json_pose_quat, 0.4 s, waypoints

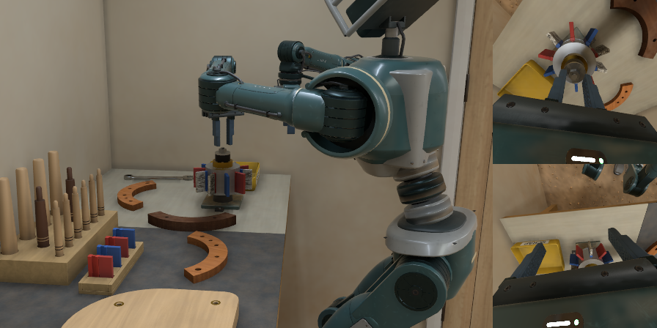R 361 -181 967, 1 0 -100, -53 85 0, 110. L 508 -62 927, -1 0 -100, 48 88 0, 29. Base. Camera -347 1281 1271, 49 -84 -25, -86 -50 1
{"right": {"position": [0.361, -0.181, 0.967], "rotation": [0.003, -0.275, 0.961, 0.000], "gripper": 0.110}, "left": {"position": [0.508, -0.062, 0.927], "rotation": [0.003, -0.249, -0.969, -0.001], "gripper": 0.029}, "base": [0.000, 0.000, 0.000]}

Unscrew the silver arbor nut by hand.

{"left": {"position": [0.511, -0.063, 0.909], "rotation": [0.004, -0.304, -0.953, -0.001], "gripper": 0.000}}
